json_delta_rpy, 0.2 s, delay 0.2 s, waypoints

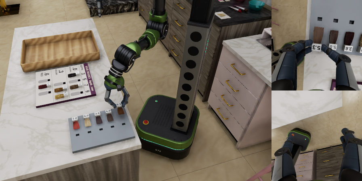R 663 -178 98, 2 1 -100, 47 -88 0, 126, tips 0 -75 146, 12 74 147, -12 74 147. L 117 640 61, -23 19 -95, 76 64 -5, 21, tips 0 19 145, 12 -19 146, -12 -20 146. Base. Camera -258 1334 845, 29 -69 -67, -92 -38 0

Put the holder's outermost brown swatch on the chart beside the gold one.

{"right": {"position": {"x": 0.0, "y": 0.5, "z": 0.0}, "rotation": {"roll": 0.0, "pitch": -0.1, "yaw": 0.0}}, "left": {"position": {"x": 5.2, "y": 1.5, "z": 12.0}, "grip": 0.05, "thumb": {"thumb_x": 0.0, "thumb_y": -7.4, "thumb_z": -2.2}, "index": {"index_x": 0.0, "index_y": 7.0, "index_z": -2.1}, "middle": {"middle_x": 0.0, "middle_y": 5.0, "middle_z": -1.4}}, "base": {"forward": 0.2, "left": 0.0, "turn_left": 0.0}}
